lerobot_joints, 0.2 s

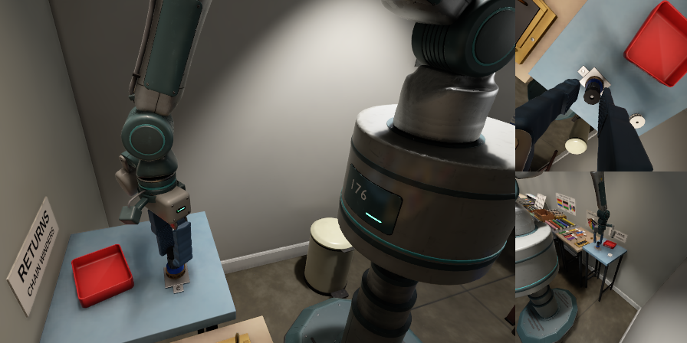R joints 11 56 103 0 21 143, 552 -102 68, -1 0 -100, 44 -90 0, 35. Torso joints 247. Base. Camera 580 373 496, -36 -80 -49, -92 40 3
{"j1.pos": 11.0, "j2.pos": 56.5, "j3.pos": 102.7, "j4.pos": -0.4, "j5.pos": 21.1, "j6.pos": 142.9, "grip.pos": 39, "t1.pos": 246.8, "forward.pos": 0.0, "left.pos": 0.0, "turn_left.pos": 0.0}

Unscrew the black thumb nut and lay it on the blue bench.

{"j1.pos": 11.2, "j2.pos": 56.2, "j3.pos": 103.7, "j4.pos": -0.3, "j5.pos": 20.2, "j6.pos": 163.9, "grip.pos": 39, "t1.pos": 246.8, "forward.pos": 0.1, "left.pos": 0.0, "turn_left.pos": 0.0}
